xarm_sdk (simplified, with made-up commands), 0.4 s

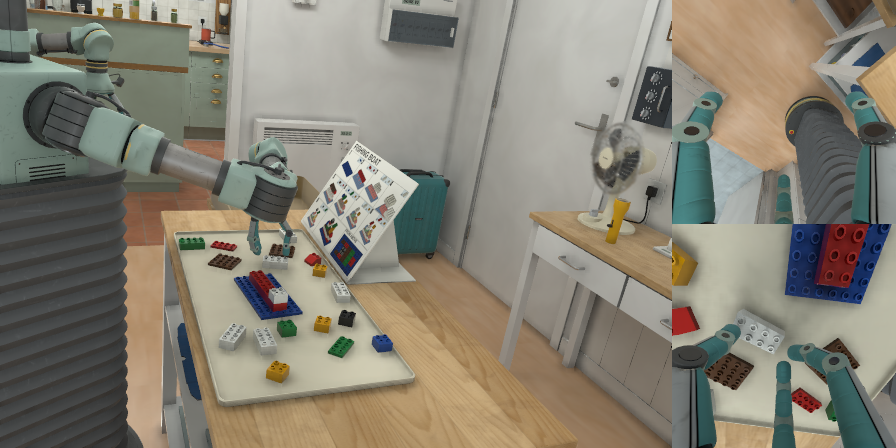R 479 -264 52, 0 0 -100, -70 72 0, 44, tips 0 -63 148, 12 7 146, -12 7 147. L 417 408 229, 0 0 -100, 70 -71 0, 142, tips 0 82 147, 71 -41 147, -71 -41 147. Base. Camera -472 -1247 648, 73 58 -35, 65 -75 12
right.set_servo_cartesian([478.6, -263.6, 52.2, 179.9, 0.0, -135.7])
right.set_gripper_position(263)
right.move_thumb(0.0, -62.7, 148.3)
right.move_index(11.8, 6.6, 146.4)
right.move_middle(-12.1, 6.5, 147.0)
left.set_servo_cartesian([416.9, 408.0, 229.5, 179.9, 0.2, 44.8])
left.set_gripper_position(850)
left.move_thumb(0.0, 82.0, 146.6)
left.move_index(71.1, -41.0, 146.5)
left.move_middle(-71.1, -41.0, 146.5)
base.move(0.0, 0.0, 0.0)

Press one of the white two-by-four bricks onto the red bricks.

right.set_gripper_position(301)
right.move_thumb(0.0, -72.7, 148.5)
right.move_index(11.5, 6.5, 146.5)
right.move_middle(-12.1, 6.4, 147.0)
left.set_servo_cartesian([416.7, 408.0, 229.5, 179.9, 0.3, 44.8])
